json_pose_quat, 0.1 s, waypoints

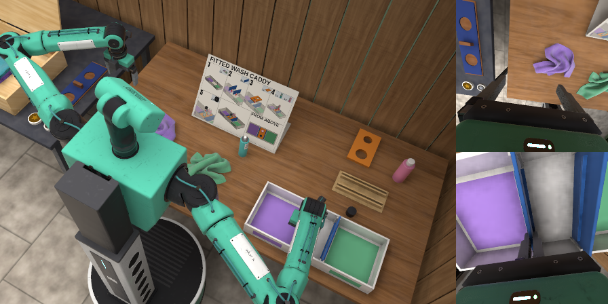R 256 -578 69, 0 0 -100, 1 -100 0, 5. L 425 311 274, -1 0 -100, -1 -100 0, 110. Base. Camera -463 -546 1562, 51 21 -84, 47 -88 6
{"right": {"position": [0.256, -0.578, 0.069], "rotation": [0.001, -1.000, -0.003, 0.002], "gripper": 0.005}, "left": {"position": [0.425, 0.311, 0.274], "rotation": [0.000, -1.000, 0.004, 0.004], "gripper": 0.110}, "base": [0.000, 0.000, 0.000]}

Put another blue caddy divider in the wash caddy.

{"right": {"position": [0.255, -0.578, 0.064], "rotation": [-0.001, -1.000, -0.003, 0.002], "gripper": 0.026}, "left": {"position": [0.425, 0.311, 0.275], "rotation": [0.000, -1.000, 0.000, 0.000]}, "base": [0.000, -0.001, 0.000]}
